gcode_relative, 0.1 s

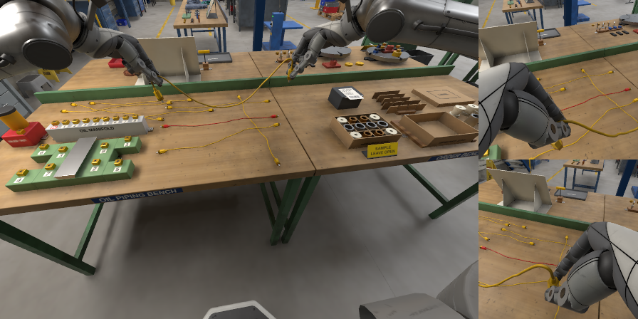R 645 -241 333, 0 52 -86, 100 0 0, 2, tips 16 37 135, 18 62 136, 7 49 68, -11 47 60. L 645 122 334, 0 -52 -86, -100 0 0, 0, tips 17 -43 135, 18 -53 135, 7 -48 68, -11 -47 60. Base. Head -9 46. Camera 135 -13 539, 69 -10 -72, -15 -99 0

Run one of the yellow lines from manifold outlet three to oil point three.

T1 G91 G1 X0.4 Y0.2 Z-0.2 A0.0 B0.0 C0.0 S0.0
T2 G91 G1 X0.4 Y0.2 Z-0.2
M100 (base) -0.3 -0.3 0.0
